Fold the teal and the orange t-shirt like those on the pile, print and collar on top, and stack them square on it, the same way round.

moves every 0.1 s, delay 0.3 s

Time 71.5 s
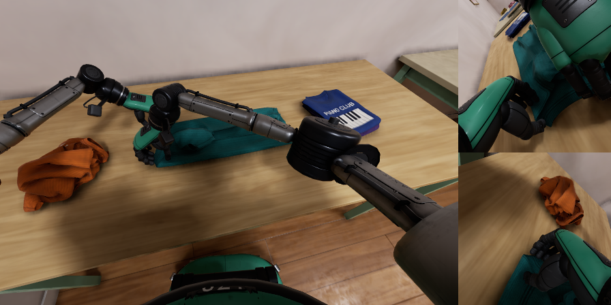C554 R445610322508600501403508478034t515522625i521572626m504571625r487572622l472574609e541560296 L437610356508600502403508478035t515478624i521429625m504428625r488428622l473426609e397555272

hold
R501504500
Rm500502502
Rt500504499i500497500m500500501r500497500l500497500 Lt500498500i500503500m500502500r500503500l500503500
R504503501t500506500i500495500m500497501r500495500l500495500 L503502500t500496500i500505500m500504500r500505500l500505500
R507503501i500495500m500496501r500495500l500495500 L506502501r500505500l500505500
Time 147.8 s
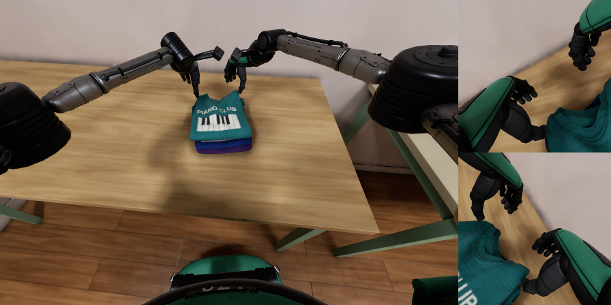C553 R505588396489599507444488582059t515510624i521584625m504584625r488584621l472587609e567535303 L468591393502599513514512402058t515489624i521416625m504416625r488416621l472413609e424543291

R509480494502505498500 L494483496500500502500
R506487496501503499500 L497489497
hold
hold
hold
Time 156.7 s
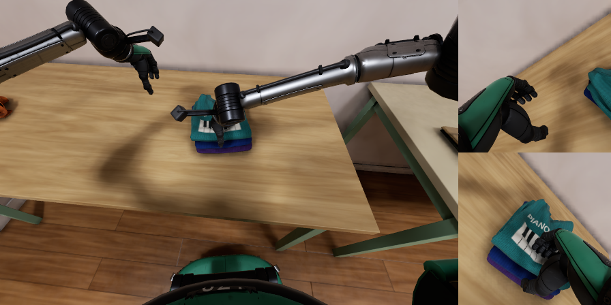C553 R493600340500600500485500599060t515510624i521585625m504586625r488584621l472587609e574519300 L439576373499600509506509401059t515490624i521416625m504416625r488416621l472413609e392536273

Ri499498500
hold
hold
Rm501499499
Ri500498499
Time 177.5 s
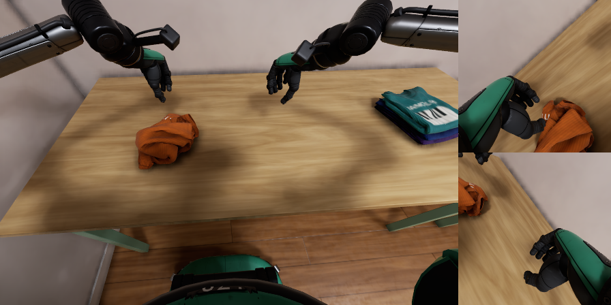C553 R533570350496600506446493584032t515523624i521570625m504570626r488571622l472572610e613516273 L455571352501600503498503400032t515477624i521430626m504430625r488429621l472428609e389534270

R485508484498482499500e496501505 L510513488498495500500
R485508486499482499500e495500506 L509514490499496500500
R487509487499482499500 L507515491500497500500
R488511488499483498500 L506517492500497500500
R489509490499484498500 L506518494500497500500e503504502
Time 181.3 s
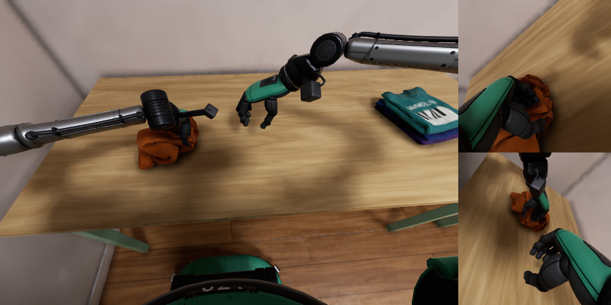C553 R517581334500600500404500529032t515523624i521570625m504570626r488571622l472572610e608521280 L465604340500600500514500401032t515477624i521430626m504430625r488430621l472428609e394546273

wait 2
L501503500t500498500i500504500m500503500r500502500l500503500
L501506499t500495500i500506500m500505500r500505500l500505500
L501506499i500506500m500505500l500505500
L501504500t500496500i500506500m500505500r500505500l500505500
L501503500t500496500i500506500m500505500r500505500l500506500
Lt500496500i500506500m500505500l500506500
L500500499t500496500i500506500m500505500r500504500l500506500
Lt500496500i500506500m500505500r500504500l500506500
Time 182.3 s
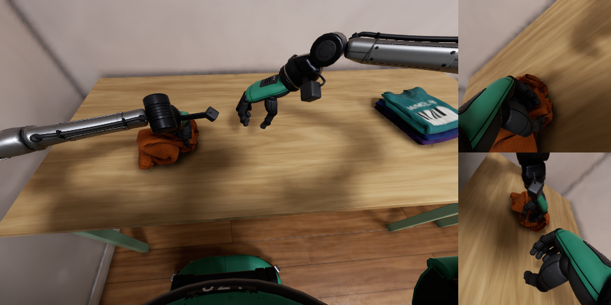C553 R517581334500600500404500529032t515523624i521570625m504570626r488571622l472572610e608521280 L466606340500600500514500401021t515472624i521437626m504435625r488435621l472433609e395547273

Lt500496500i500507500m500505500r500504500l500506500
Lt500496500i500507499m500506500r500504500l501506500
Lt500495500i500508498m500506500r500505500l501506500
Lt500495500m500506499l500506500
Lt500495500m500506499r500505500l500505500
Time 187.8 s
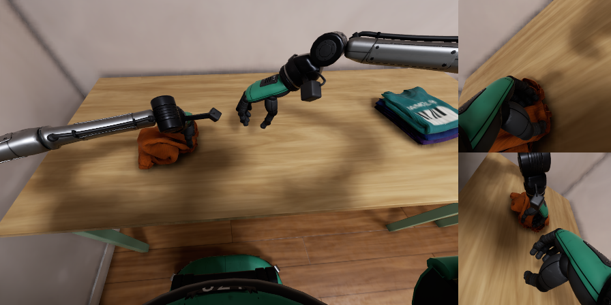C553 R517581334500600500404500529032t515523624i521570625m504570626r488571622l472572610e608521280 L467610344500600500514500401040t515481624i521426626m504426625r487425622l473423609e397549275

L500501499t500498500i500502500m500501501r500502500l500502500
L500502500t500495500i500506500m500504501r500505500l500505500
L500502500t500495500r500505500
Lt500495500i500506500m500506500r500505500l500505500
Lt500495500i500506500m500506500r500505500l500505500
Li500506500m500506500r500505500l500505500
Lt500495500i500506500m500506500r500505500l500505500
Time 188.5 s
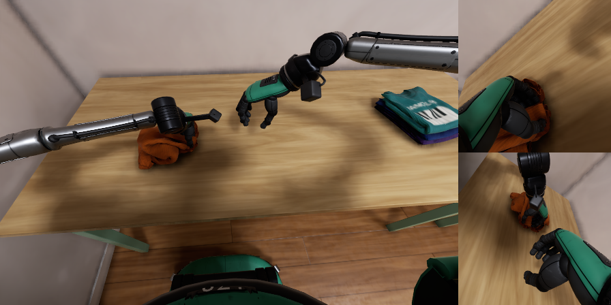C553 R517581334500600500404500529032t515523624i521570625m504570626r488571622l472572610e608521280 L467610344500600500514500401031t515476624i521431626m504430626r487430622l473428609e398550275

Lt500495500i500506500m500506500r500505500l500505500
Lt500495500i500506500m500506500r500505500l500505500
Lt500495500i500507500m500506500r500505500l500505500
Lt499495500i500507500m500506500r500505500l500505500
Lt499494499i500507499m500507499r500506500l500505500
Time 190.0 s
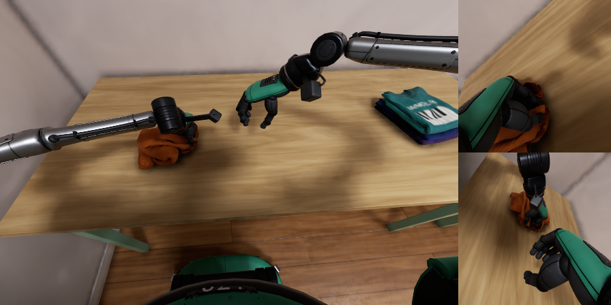C553 R517581334500600500404500529032t515523624i521570625m504570626r488571622l472572610e608521280 L467610344500600500514500401002t516466625i523448626m501450626r487452622l473450610e398550275

Li496529485
hold
hold
R502499500 L499494500
R505498500500501500500 L498488500501500500500
R507497500 L498483500502500500500
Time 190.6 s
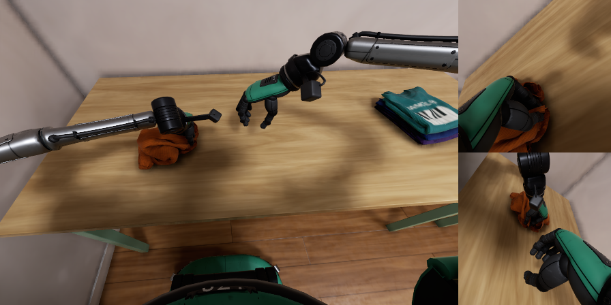C553 R517581334500600500404500529032t515523624i521570625m504570626r488571622l472572610e608521280 L467610344500600500513500401001t516466625i522449626m505449626r487451622l473451609e398550275

R508496501500502501500 L498480499502500500500
R509496501 L498477499502500500500e496489500
R509496501501501501500 L498475499502500501500e496487500
R510495501501501501500 L497472500502500501500
R511494501501502502500 L496471500503500500500
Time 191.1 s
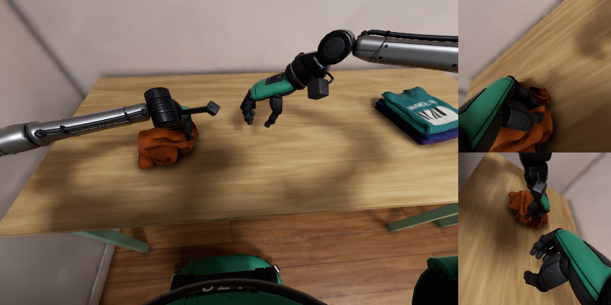C553 R520579335499600500405499531032t515523624i521570625m504570626r488571622l472572610e610521279 L466603344500600502514502401001t516466625i522449626m505449626r487451622l473451609e396547275

R511494501 L497471499503500500500
R510493501501501502500 L497470499504500501500
R510493501501501502500 L496469500504500501500
R510493501500501502500 L496468500504500501500
R510492501501501502500 L496467500505501500500e496486497
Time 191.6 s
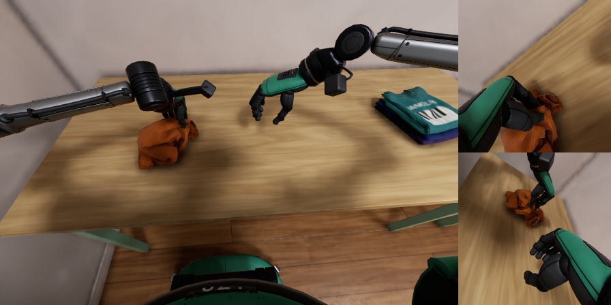C553 R526577336496600501406496533032t515523624i521570625m504570626r488571622l472572610e613522274 L465587344499600508514508401002t516465625i522449626m505449626r487451622l473451609e393542274

R510492501501501503500 L496468500505502500500e495486496
R510491501501501503500 L496469500505502500500e496488496
R510491501501501503500 L496469500505502501500
R509490501501501503500 L496469500506503501500
R509491500501501503500 L496470499506503500500
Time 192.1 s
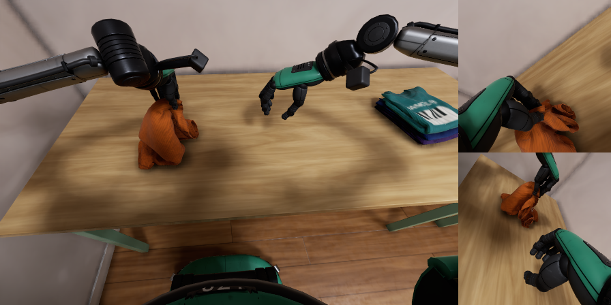C553 R531572336491600503407491535032t515523624i521570625m504570626r488571622l472572610e617523269 L462570344499599517512517402001t516465625i522448626m505449626r487451622l473451609e391535272

R509491501502501503500 L496471499506503500500
R508491500502501504500 L496472500506503500500
R507491500501500504500 L496474500506503500500
R506491501501500503500 L497476500505504500500
R506492501501501503500 L497478500505504501500e495492493
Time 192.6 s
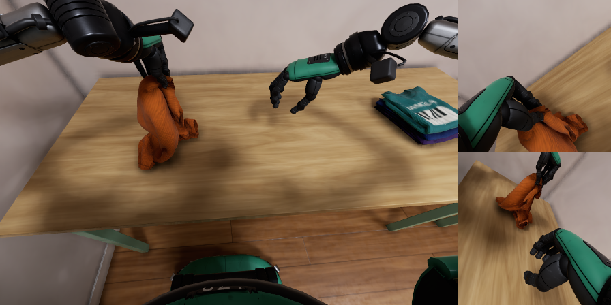C553 R536568337485599506408484536032t515523624i521570625m504570626r488571622l472572610e620524264 L460554345499596527507527404001t516465625i522448626m505449626r487451622l473451609e388531269

R505492500501500503500 L497479501506503501500
R504492500501500503500 L497481500505503500500
R504494500501500503500 L497484500504503500500
R503495500501500502500 L498485500504503500500
R502495500501500502500 L498488500504502500500
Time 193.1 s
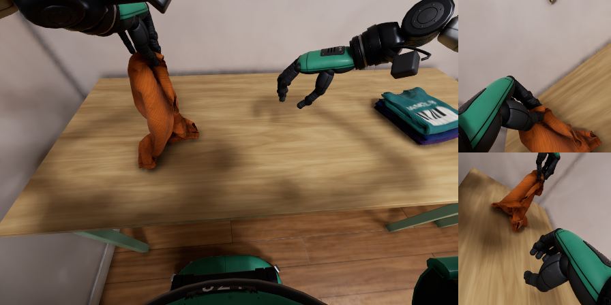C553 R539563337479597508409478536032t515523624i521570625m504570626r488571622l472572610e622526261 L459542346500593537500537407001t516465625i522448626m505449627r487452622l473451609e385528265

L499493500
R501499500
hold
hold
hold
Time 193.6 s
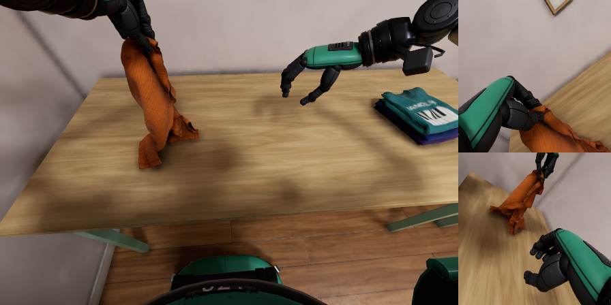C553 R540561337476597510410474536032t515523624i521570625m504570626r488571622l472572610e623526259 L458536346502591542497542409001t516465625i522448626m505449627r487452622l473451609e384527263

hold
hold
hold
hold
hold
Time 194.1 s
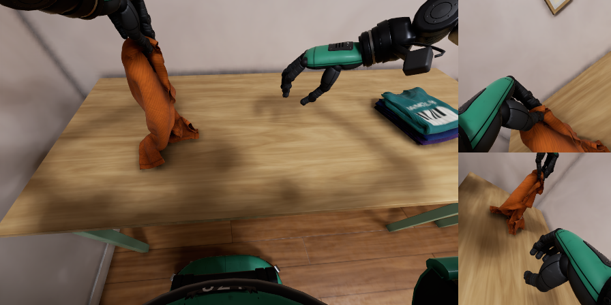C553 R540561338476597510410474536032t515523624i521570625m504570626r488571622l472572610e623526259 L458536346502591542497542409001t516465625i522448626m505449627r487452622l473451609e384527263

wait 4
R500497499 L500497499
R500493499e500497499 L500492499e501500500
R500487499e499493499 L500487499e503498501
R500482499e499488499 L499482499501500500500e503493499
R500479499e499488499 L499479498e504492500
R500475500e498487499 L500475499e505490501
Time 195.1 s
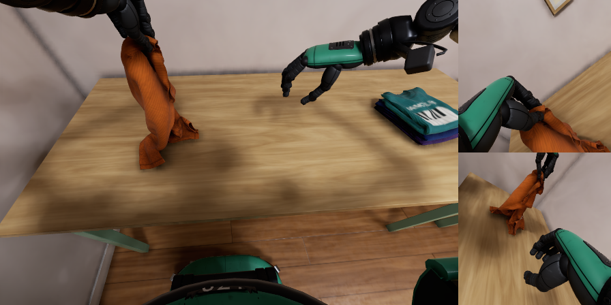C553 R540561338476597510410474536032t515523624i521570625m504570626r488571622l472572610e623527259 L458536346502591542497542409001t516465625i522448626m505449627r487452622l473451609e384528263

R500477500e498486499 L501477500e505487500
R500479500e498483499 L500478500e504484498
R500478499e498482498 L500478499e504484498
R500478499e498481498 L500479500e504484498
R500478500e498481499 L500478500e504483498
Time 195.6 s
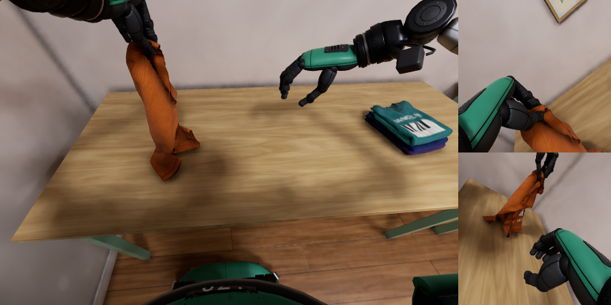C551 R539560342476597510410474536032t515523624i521570625m504570626r488571622l472572610e621531263 L457535350502590543497543410001t516465625i522448626m505449627r487452622l473451609e386534268

R500478501e498482499 L500477500e504482498
R500479500e498482499 L500478500e503482498
R500479500e498482499 L500479500e503483499
R500480500e498484499 L500480500e503485499
R500480500e498484499 L500480500e504484499
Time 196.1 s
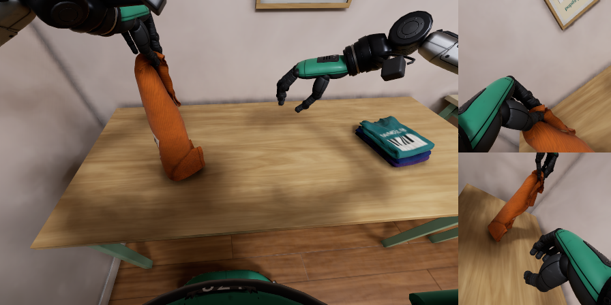C548 R539561347476597510410474536032t515523624i521570625m504570626r488571622l472572610e620535268 L457536354502590543497543410001t516465625i522448626m505449627r487452622l473451609e388538271

R500479500e499482499 L500479500e503483499
R500481500e499484499 L500481500e503485499
R500481500e498486500 L500481500e504485500
R500479500e498484500 L500478501e504483500
R500480500e498483500 L500480500e504484500
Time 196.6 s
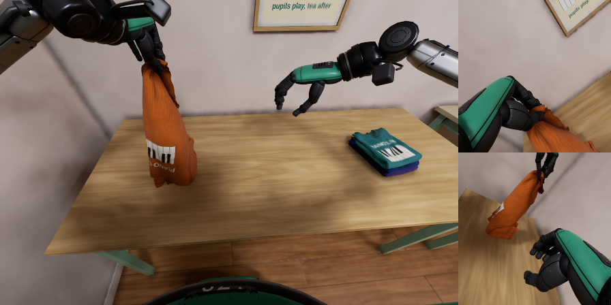C547 R539562350476597510410474536032t515523624i521570625m504570626r488571622l472572610e619538270 L457537358502590543497543410001t516465625i522448626m505449627r487452622l473451609e389542274

R500479500e498484500 L500479500e504485500
R500479500e498485501 L500479500e504485501
R500482500e498488501 L500482500499500500500e504488501
R500486500e498491500 L500486500e504492500
R500489500e498493500 L500489500e504494499
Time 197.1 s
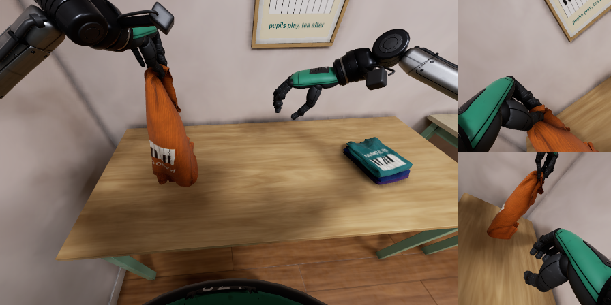C545 R539564352476597510410474536032t515523624i521570625m504570626r488571622l472572610e617542272 L457539360501590543497543410001t516465625i522448626m505449627r487452622l473451609e391546276

R500494500e498499500 L500494500e504500500
Re498503501 Le503504501
hold
hold
R500498500
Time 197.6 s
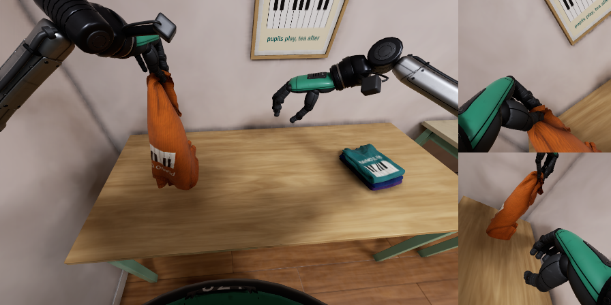C545 R538566353476596510410474536032t515523624i521570625m504570626r488571622l472572610e616547273 L456542361502591542497542409001t516465625i522448626m505449627r487452622l473451609e393551277

hold
hold
hold
hold
hold
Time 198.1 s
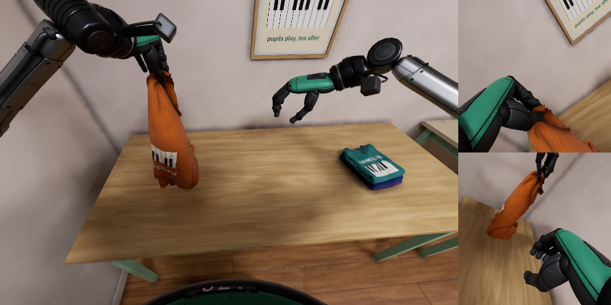C545 R538566353476597510410474536032t515523624i521570625m504570626r488571622l472572610e616547273 L456542361502591542497542409001t516465625i522448626m505449627r487452622l473451609e394552277

hold
hold
hold
hold
hold
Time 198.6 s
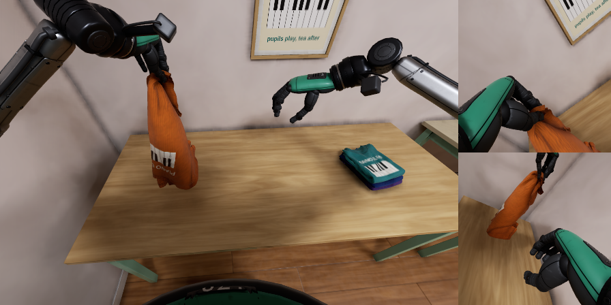C545 R538566353476597510410474536032t515523624i521570625m504570626r488571622l472572610e616547273 L456541361502591542497542409001t516465625i522448626m505449627r487452622l473451609e394552277

hold
hold
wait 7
R497500501497502500500i500501500m500499499r500499500l500499500
R494500502494504501500t501505499i500499500m500498499
R491500503492505501500t500501500m500499500
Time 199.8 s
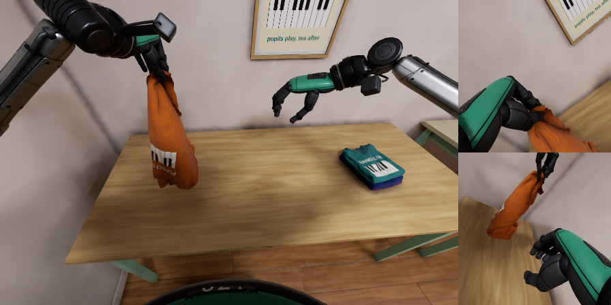C545 R538566353476597510410474536032t515523624i521570625m504570626r488571622l472572610e616547273 L456541361502591542497542409001t516465625i522448626m505449627r487452622l473451609e394552277

R490501504492505502500t500505500m500499500
R489501504491505502500t501511498i500495499m500497499
R488501504490506502500t502517495i500492498m500495498
R487500505489506503500t500496501i500501501m500501501
R486501505489507504500
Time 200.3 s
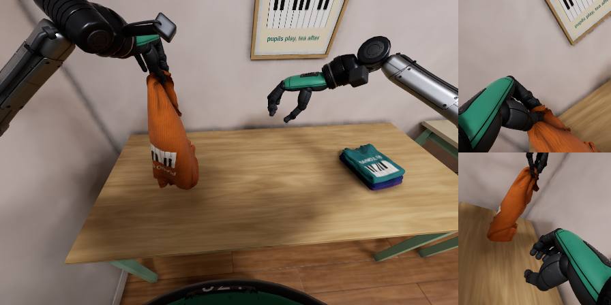C545 R534567354474597500414477545027t515527624i521569625m504569625r488570621l472571610e614548277 L456541361501591542497542409001t516465625i522448626m505449627r487452622l473451609e394552277

R485501505489507504500m500503501
R484501505488507505500
R484501506488508505500
R484502506488508506500
R483502506488508506500
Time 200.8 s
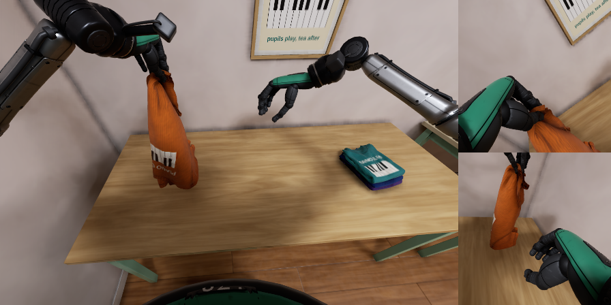C545 R527567356467593483421483559028t515526624i521569626m504569625r488570621l472571610e608549283 L456541361501591542497542409001t516465625i522448626m505449627r487452622l473451609e394552277

R482503506489508507500
R482502506489508507500
R482502505489508508500
R481502506490508508500
R481503506491508508500
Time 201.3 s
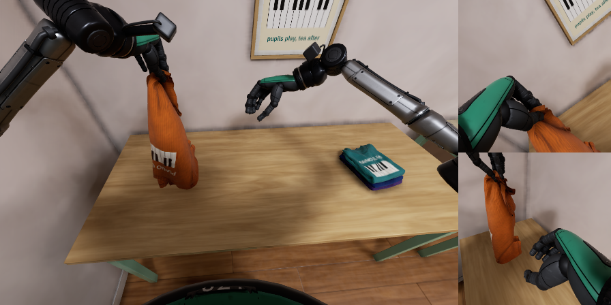C545 R517568359453583469433490573028t515525625i521569626m504569625r488570621l472571610e602552288 L456541361501591542497542409001t516465625i522448626m505449627r487452622l473451609e394552277

R481503505492508509500
R481502505493508509500e496506501
R481502505493508509500e496505501
R481503505493509510500
R481502504493509511500
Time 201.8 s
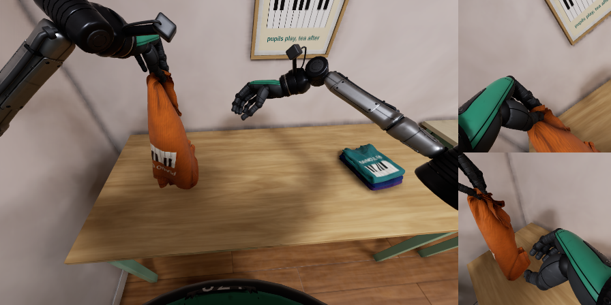C545 R506569361436568463445495584028t515525625i521569626m504569625r488570621l472571610e597556291 L456541361501591542497542409001t516465625i522448626m505449627r487452622l473451609e394552277

R482502504494508511500
R482503504494508511500
R482503504494508511500
R483503504495508511500
R484503504496508511500
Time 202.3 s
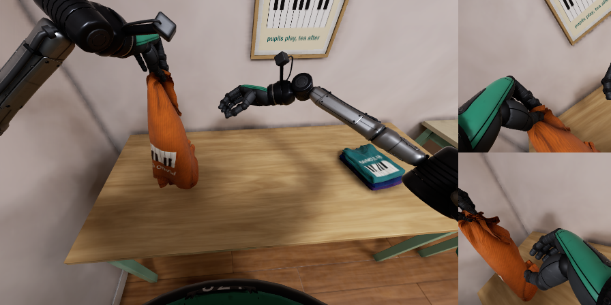C545 R495569364420549466460497591028t515525625i521569626m504569625r488570621l472571610e594560291 L456541361502591542497542409001t516465625i522448626m505449627r487452622l473451609e394552277

R484503503496507510500
R484502502496507510500
R485502502497507510500
R487502502498506509500
R488502502498506508500
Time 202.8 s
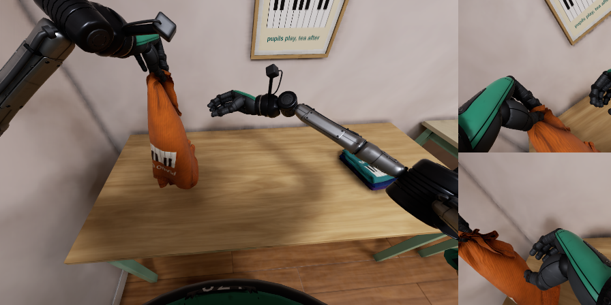C545 R485570367408529474473499596028t515525625i521569626m504569625r488570621l472571610e591567290 L456541361501591542497542409001t516465625i522448626m505449627r487452622l473451609e394552277

R489501502498506507500
R490502501498505507500
R492501501499504506500
R496501501
hold
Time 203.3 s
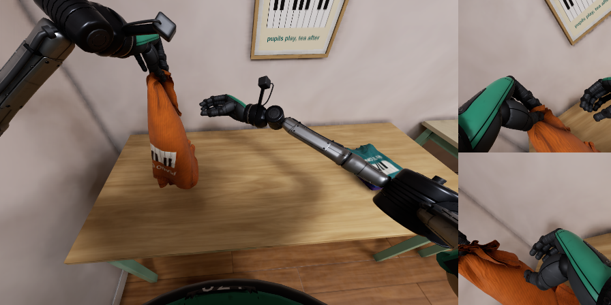C545 R478570368402513484484500599028t515525625i521569626m504569625r488570621l472571610e587572289 L456541361502591542497542409001t516465625i522448626m505449627r487452622l473451609e394552277

hold
R498499498500503500500
R495496494500505502500e511482506
R489492489501504503500e513466514
R491495491501507502500e512454518
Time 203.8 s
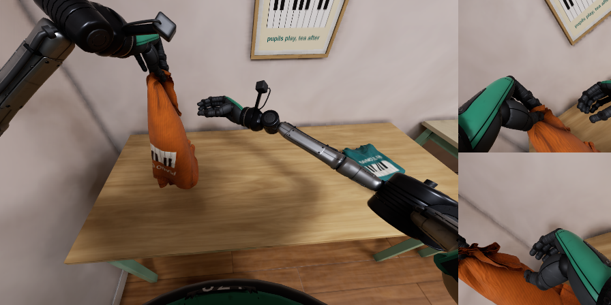C545 R476571369401509487487500599028t515525625i521569626m504569625r488570621l472571610e585575289 L456541361502591542497542409001t516465625i522448626m505449627r487452622l473451609e394552277

R493499495500509502500e506457517
R492501497499509501500
R487501495499507501500e491474514
R484499495500505501500e488483511
R483499496500503500500e486492509
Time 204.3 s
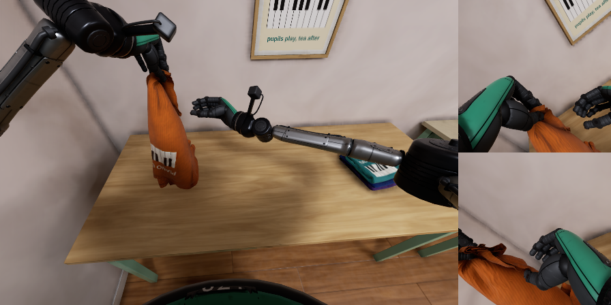C545 R472569365400504500500500600028t515525625i521569626m504569625r488570621l472571610e590557295 L456541361501591542497542409001t516465625i522448626m505449627r487452622l473451609e394552277

R482499498e484498508
R481500500e484499507
R481500500e483500507
R483499501e485499506
R487500501e487500505
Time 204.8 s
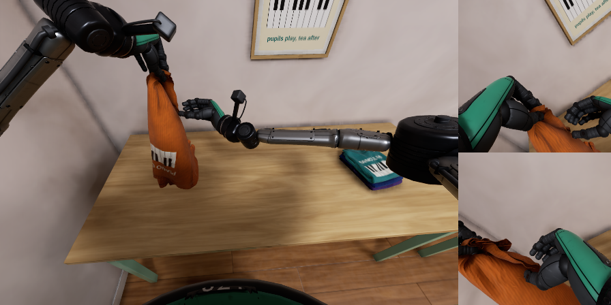C545 R464569364400504507507500600028t515525625i521569626m504569625r488570621l472571610e584550301 L456541361501591542497542409001t516465625i522448626m505449627r487452622l473451609e394552277

R492499500e492499503
hold
hold
hold
hold
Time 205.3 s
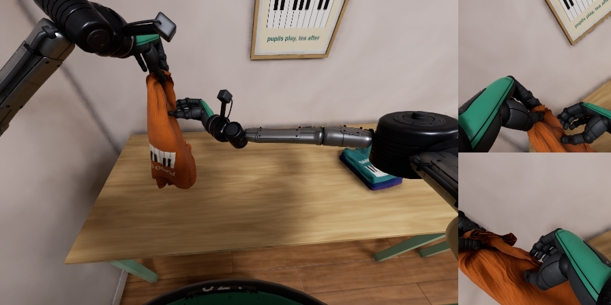C545 R457569365400504507507500600028t515525625i521569626m504569625r488570621l472571610e577549304 L456541361502591542497542409001t516465625i522448626m505449627r487452622l473451609e394552277

hold
hold
hold
hold
hold
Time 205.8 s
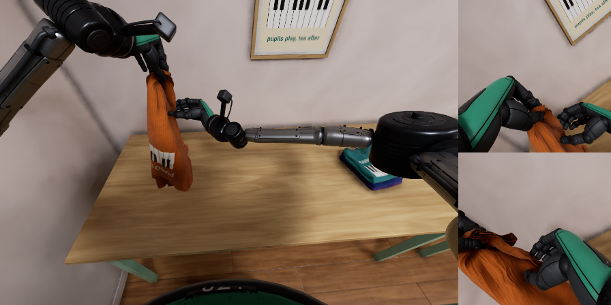C545 R457569364400504507507500600028t515525625i521569626m504569625r488570621l472571610e577549304 L456541361502591542497542409001t516465625i522448626m505449627r487452622l473451609e394552277

hold
hold
hold
hold
hold
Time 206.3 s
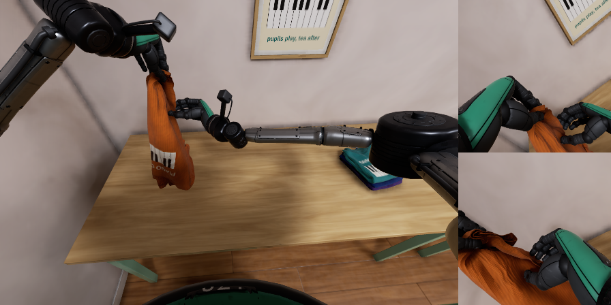C545 R457569364400504507507500600028t515525625i521569626m504569625r488570621l472571610e577549304 L456541361502591542497542409001t516465625i522448626m505449627r487452622l473451609e394552277

hold
hold
hold
hold
hold
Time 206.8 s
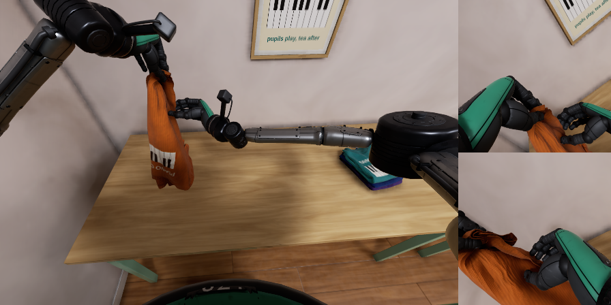C545 R457569364400504507507500600028t515525625i521569626m504569625r488570621l472571610e577549304 L456541361502591542497542409001t517465625i522448626m505449627r487452622l473451609e394552277

hold
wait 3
R499499500
R497498500
R495497501
R495496501
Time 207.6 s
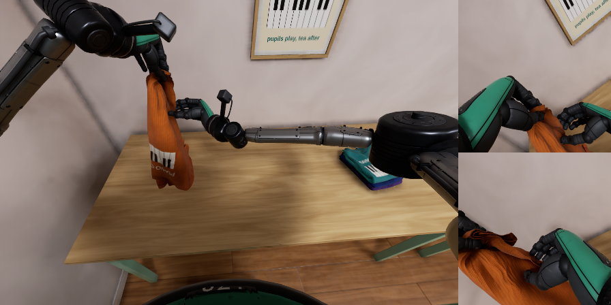C545 R457569364400504507507500600028t515525625i521569626m504569625r488570621l472571610e577549304 L456541361502591542497542409001t517464625i522448626m505449627r487452622l473451609e394552277

R496496500
R497497500
R498498500
hold
R500500500
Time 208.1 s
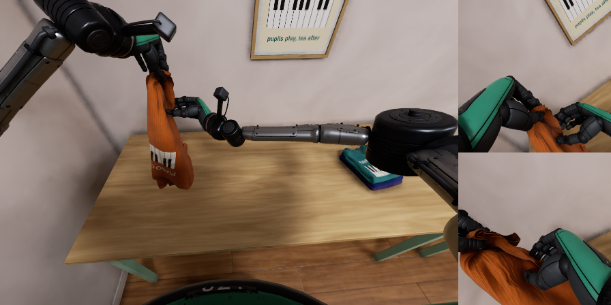C545 R455568365400504507507500600028t515525625i521569626m504569625r488570621l472571610e575548304 L456541361502591542497542409001t517464625i522448626m505449627r487452622l473451609e394552277

hold
hold
hold
R500500502t500505500i500495500m500497500r500497500l500497500
R500500503t500507500i500493500m500495500r500495500l500495500
R500499503l500495500
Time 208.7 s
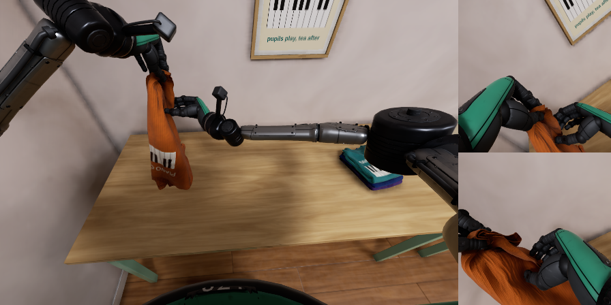C545 R454567365400504507507500600028t515525625i521569626m504569625r488570621l472571610e574548305 L456541361502591542497542409001t517464625i522448626m505449627r487452622l473451609e394552277

R500499503t500505499i500493499m500495500r500495500l500494500
R501500503t500505499i500493499m500495500r500495500l500494500
R501500502t500504500i500494500m500495500r500495500l500494500
R501500502i500496500m500495500r500495500l500494500
Rt500503500i500495500m500495500r500495500l501494500
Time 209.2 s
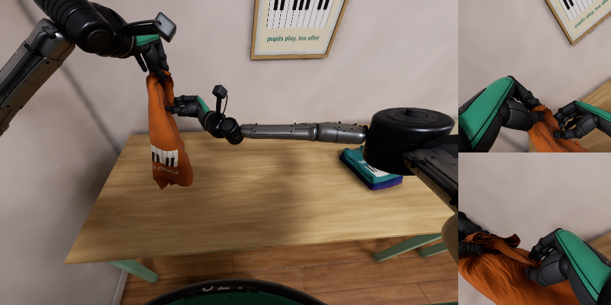C545 R454567367400504507507500600014t515533624i521560625m504563625r488564622l472565610e574548305 L456541361502591542497542409001t517464625i522448626m505449627r487452622l473451609e394552277

Rt500504500i500495500m500495500r500495500l501494500
R500499500t500505500i500495500m500495500r500495500l500494500
Ri500494499m500495500r500495500l500494499
Rt500506500m500495500r500495500l500495499
Rt500508499i500494498m500495499r500495500
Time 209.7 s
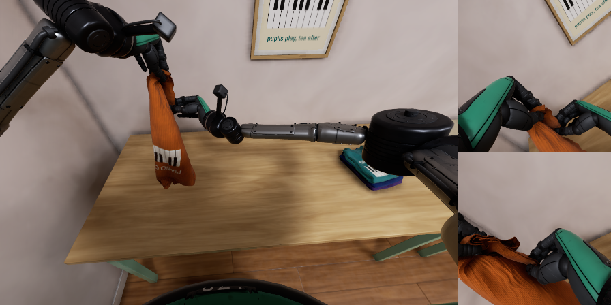C545 R454567367400504507507500600001t515537624i521553626m504555625r488556622l473555610e574549305 L456541361502591542497542409001t517464625i522448626m505449627r487452621l473451609e394552277

Rt500505499i500497499m500499499r500495500
Rt502522492i498487495m500494497
Rt505537481i497478490m501490494
Rt507547470i496472485m501486492
hold
